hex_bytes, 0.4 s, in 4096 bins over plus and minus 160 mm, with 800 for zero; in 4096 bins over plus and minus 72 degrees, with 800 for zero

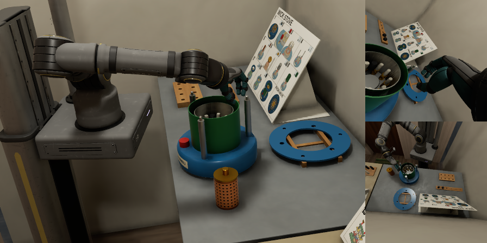R 87 513 1095, 23 94 24, 64 -33 69, 22, tips 13 22 104, 20 57 105, 6 57 105. Base. Camera 734, -5 46 89, 99 10 0

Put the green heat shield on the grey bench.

8177FE7F4800800800BAD80080080080080080080080080043A90B803
